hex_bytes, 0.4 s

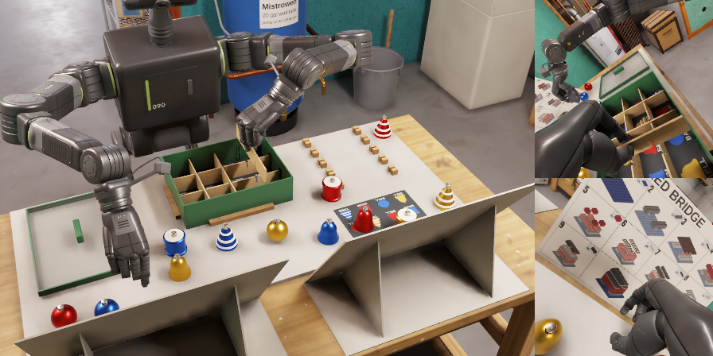R -252 888 809, 1 100 -4, 38 -4 -93, 17, tips 15 25 124, 15 69 126, 7 43 74, -10 41 66, -21 39 60. L -50 857 1178, -12 99 -3, 86 12 50, 0, tips 15 -38 124, 17 -51 126, 6 -45 63, -10 -43 56, -22 -42 51. Base. Camera 1852, -1 63 78, 100 1 0

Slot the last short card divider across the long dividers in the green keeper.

7FC803803800800800D428008008008008008008008008008008008008008008007E4802879800800800FFF800800800800800800800800800800800800800800800800800800
